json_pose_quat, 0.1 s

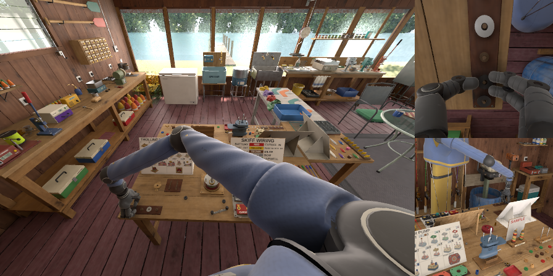R 692 261 5, 0 0 -100, -89 45 1, 17, tips 0 -21 158, 15 18 159, -15 20 160. Base. Camera 138 -32 937, 72 -29 -63, -37 -93 0
{"arm": {"position": [0.692, 0.261, 0.005], "rotation": [0.001, 0.525, -0.851, -0.003], "gripper": 0.017, "thumb": [0.000, -0.021, 0.158], "index": [0.015, 0.018, 0.159], "middle": [-0.015, 0.020, 0.160]}, "base": [0.000, 0.000, 0.000]}

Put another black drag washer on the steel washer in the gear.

{"arm": {"position": [0.693, 0.255, 0.037], "gripper": 0.015, "thumb": [0.000, -0.020, 0.158], "middle": [-0.015, 0.018, 0.159]}}
